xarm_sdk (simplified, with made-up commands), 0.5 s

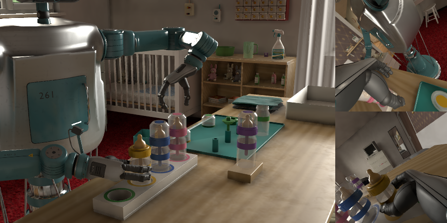R 478 43 875, 6 96 -26, 100 -6 0, 48, tips 15 14 124, 21 76 125, 4 77 125. L 302 342 968, 0 0 -100, 28 96 0, 70, tips 15 -4 124, 21 -89 126, 4 -89 125. Base. Camera 1260 -578 1291, -71 66 -25, 68 73 -1
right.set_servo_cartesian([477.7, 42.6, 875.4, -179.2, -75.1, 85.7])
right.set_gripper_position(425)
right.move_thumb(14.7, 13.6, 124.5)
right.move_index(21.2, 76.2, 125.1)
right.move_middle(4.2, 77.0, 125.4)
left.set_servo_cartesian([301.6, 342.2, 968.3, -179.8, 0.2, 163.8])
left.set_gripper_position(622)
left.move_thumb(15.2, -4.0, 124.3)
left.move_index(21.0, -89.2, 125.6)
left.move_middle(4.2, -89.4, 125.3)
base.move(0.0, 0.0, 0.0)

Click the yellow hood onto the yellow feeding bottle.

right.set_servo_cartesian([477.9, 42.8, 875.1, -179.3, -75.1, 85.7])
right.set_gripper_position(293)
right.move_thumb(17.4, 55.6, 111.5)
right.move_index(20.2, 49.1, 117.5)
right.move_middle(4.5, 62.3, 122.1)
left.set_servo_cartesian([258.4, 416.9, 900.7, -179.9, 0.0, 166.4])
left.set_gripper_position(623)
left.move_thumb(15.6, -4.2, 124.3)
left.move_index(20.8, -89.5, 125.6)
left.move_middle(4.1, -89.7, 125.2)
